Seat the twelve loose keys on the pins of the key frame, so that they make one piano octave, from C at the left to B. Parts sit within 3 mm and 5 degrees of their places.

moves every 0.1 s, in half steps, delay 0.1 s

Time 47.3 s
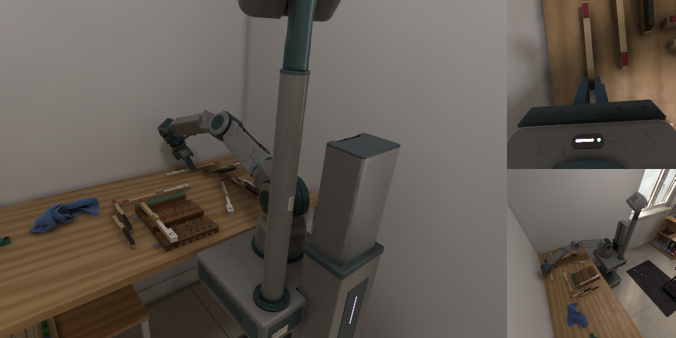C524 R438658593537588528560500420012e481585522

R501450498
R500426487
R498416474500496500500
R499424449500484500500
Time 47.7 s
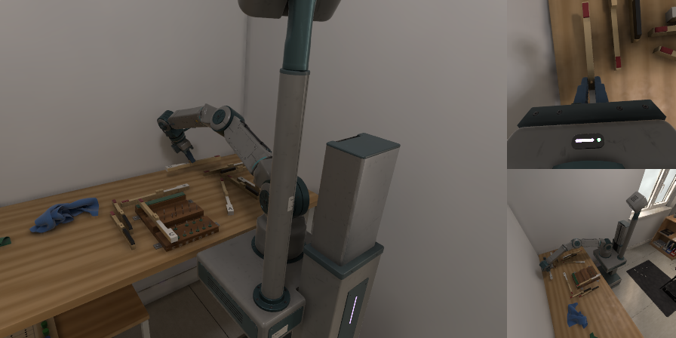C524 R438647591537588529560501420012e483580521

R498440425500472500500
R498460415500466500500
R496476414498464499500
R498490415498462499500
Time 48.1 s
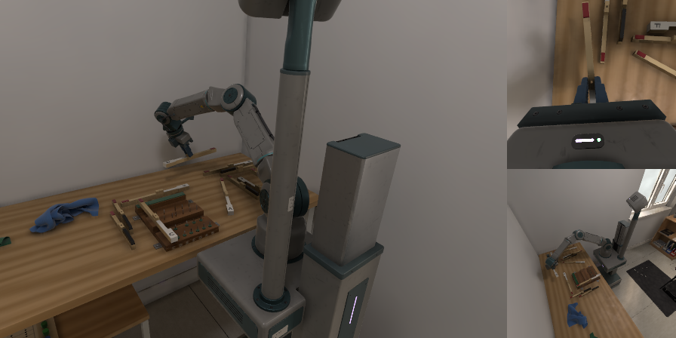C524 R438636576531588536575501434012e492560515

R498494415498462499500
R496498412500462500500
R496500414500462500500
R496500414500462500500
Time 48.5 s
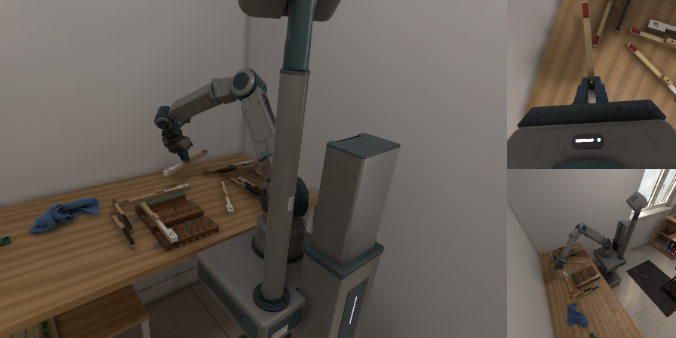C524 R437635558520588543591500458012e499546508

R496498414498464499500
R496500412498464499500
R496500412498462499500
R498500413500462500500
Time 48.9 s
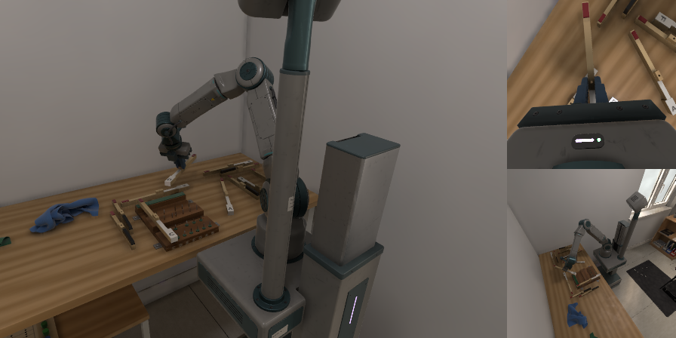C524 R436635540508588547599500483012e504537501

R496498412500462500500
R495500411500462500500e515472469
R496500412498462499500e514476471
R496500412498462499500e514476467
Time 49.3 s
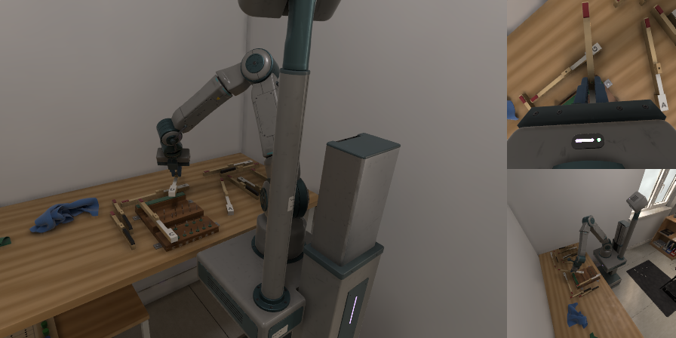C524 R436635522495588547599500511012e508530493

R497500410500462500500e510476463
R497500410501462498500e509478463
R497500410501462498500e506480464
R496502406500464500500
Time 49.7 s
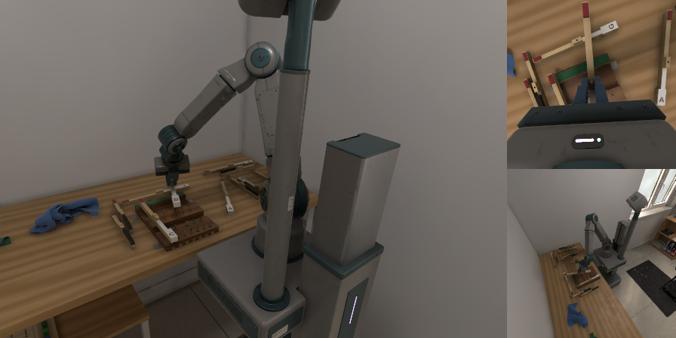C524 R435635503483588544592499538012e510525486

R497504404500464500500
R498510406498470499500
R500518415498478499500
R499524441498488499500
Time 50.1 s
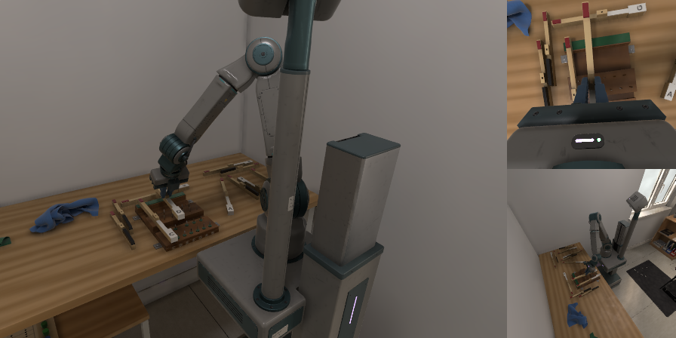C524 R435636484473588539581499559012e510521478

R499526466
R500520487
hold
R500502500
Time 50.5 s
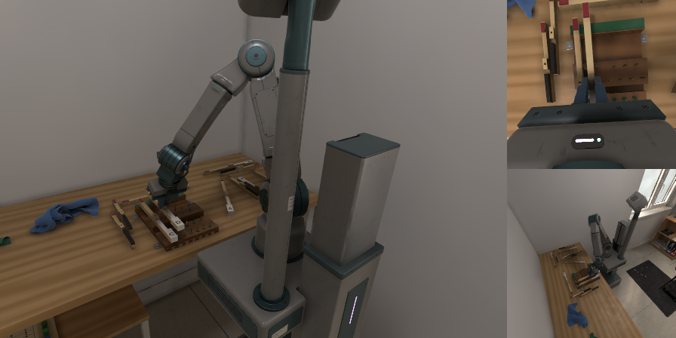C524 R435641477472588537579499561012e505523479

hold
hold
hold
R501506503499500502500
R501514503
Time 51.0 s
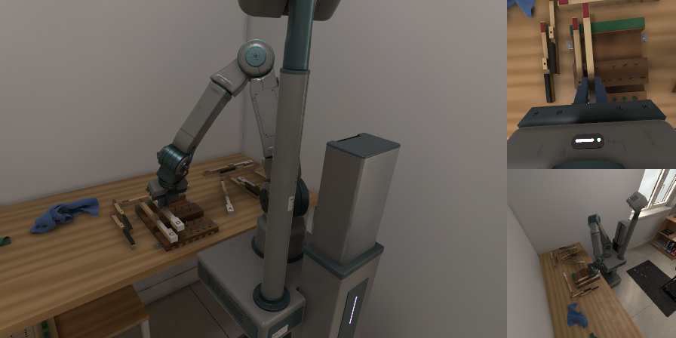C524 R435641477472588537579499561012e504523479

R500518500497498501500
R500518500
R500518500500500500500
R500518500
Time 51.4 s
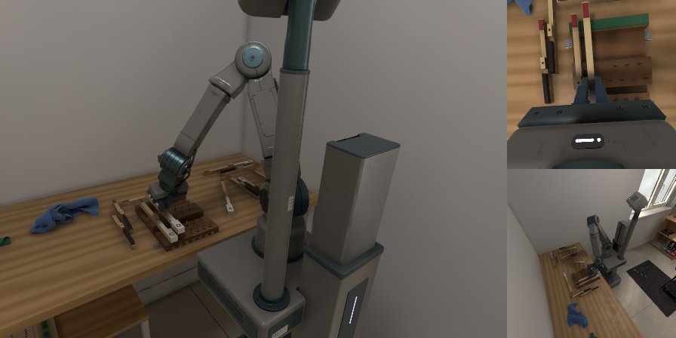C524 R435644477471589536578501562012e503525482

R500518500
R500516500e487514519
R500514500
R500512500
